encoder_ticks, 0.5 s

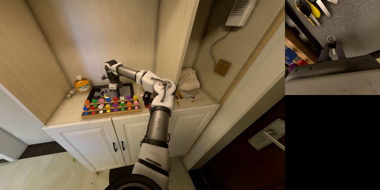R joints 35 105 -92 78 -75 91 -30, 835 45 21, 1 0 -100, 95 -30 1, 24. Torso joints 688. Base. Head -12 38. Camera 254 -18 459, 77 -17 -61, -21 -98 0
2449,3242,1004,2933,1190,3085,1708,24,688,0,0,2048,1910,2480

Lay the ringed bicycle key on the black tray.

2449,3242,1004,2933,1190,3085,1707,39,688,0,0,2048,1909,2479
